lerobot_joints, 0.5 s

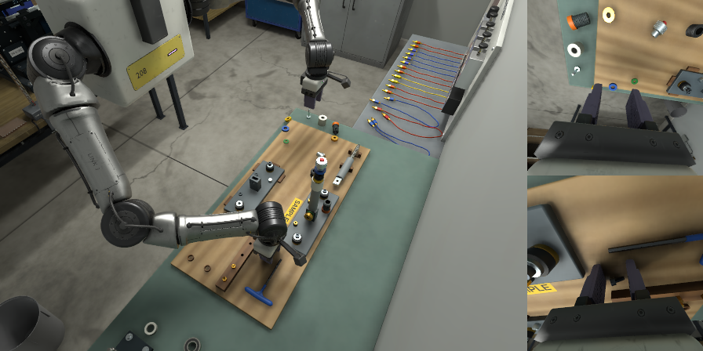R joints 44 26 -60 75 50 -85 41, 553 -180 26, -1 0 -100, -1 -100 0, 34. L joints 81 65 -102 116 77 -74 53, 432 327 183, 0 0 -100, -1 -100 0, 40. Torso joints 472. Base. Camera 754 -534 865, -33 54 -77, 86 51 -1
{"right_j1.pos": 44.1, "right_j2.pos": 25.7, "right_j3.pos": -60.5, "right_j4.pos": 75.3, "right_j5.pos": 50.0, "right_j6.pos": -84.8, "right_j7.pos": 41.0, "right_grip.pos": 37, "left_j1.pos": 81.2, "left_j2.pos": 64.6, "left_j3.pos": -102.2, "left_j4.pos": 116.3, "left_j5.pos": 77.2, "left_j6.pos": -73.8, "left_j7.pos": 53.4, "left_grip.pos": 43, "t1.pos": 471.7, "forward.pos": 0.0, "left.pos": 0.0, "turn_left.pos": 0.0}

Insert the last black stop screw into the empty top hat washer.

{"right_j1.pos": 44.9, "right_j2.pos": 26.6, "right_j3.pos": -59.8, "right_j4.pos": 77.9, "right_j5.pos": 50.7, "right_j6.pos": -87.1, "right_j7.pos": 41.9, "right_grip.pos": 37, "left_j1.pos": 81.2, "left_j2.pos": 64.6, "left_j3.pos": -102.2, "left_j4.pos": 116.3, "left_j5.pos": 77.2, "left_j6.pos": -73.8, "left_j7.pos": 53.4, "left_grip.pos": 43, "t1.pos": 471.7, "forward.pos": 0.0, "left.pos": 0.2, "turn_left.pos": 0.0}
